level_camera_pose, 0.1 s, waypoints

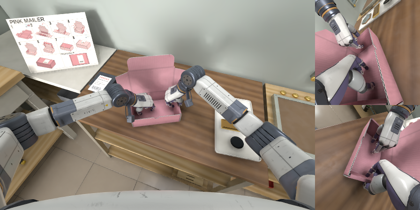R 95 616 438, 31 95 10, -95 29 14, 5, tips 15 35 123, 16 65 124, 6 44 65, -10 42 58, -22 41 53. L -58 638 418, -3 99 14, -93 2 -37, 28, tips 15 -17 125, 15 -76 126, 6 -44 75, -10 -41 65, -22 -39 60. Base. Head 0 55. Camera 657, 0 81 58, 100 0 0
R524654360531595510405529514005t500500500i500500500m500500500r500500500l500500500 L486660354497599514407502463028t500500500i500500500m500500500r500500500l500500500 B500500500 E500500

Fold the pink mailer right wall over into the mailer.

R523654360534594509406532514010t500497500i500506501m500500501l501500500 L485662354498599514407503463025t503497499i500501500m499500501 E498500
